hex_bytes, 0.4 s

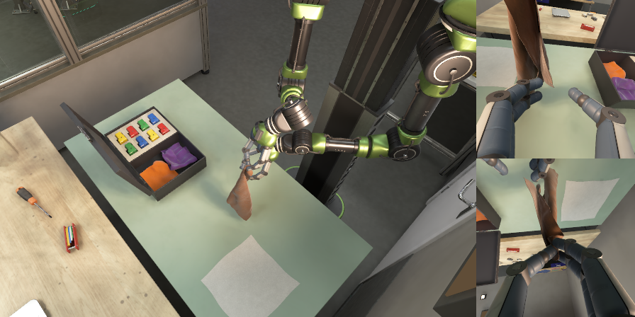R 66 887 563, -36 78 -51, 75 -8 -65, 0, tips 0 -6 146, 12 4 147, -12 5 148. L 69 1041 633, -67 53 -51, -62 -4 78, 39, tips 0 29 145, 12 -28 147, -12 -28 147. Base. Camera 2084, 2 83 55, 100 -3 0

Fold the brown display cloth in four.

8007FC7FF800800800FFF8008008008008008008008008007FE7D39558367F47E6AFC800800800800800800800800800800800800
